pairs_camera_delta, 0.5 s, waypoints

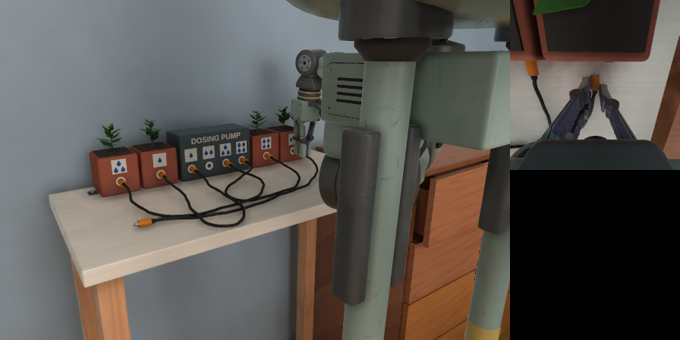R 140 -59 1139, -5 92 38, 84 -17 52, 13. Base. Camera 315, -1 -96 -28

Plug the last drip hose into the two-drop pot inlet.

position x=-6 y=-3 z=+9 rotation rx=+0.3 ry=-0.2 rz=+0.4 grip=-13 | base forward=+0 left=+0 turn_left=+0.0
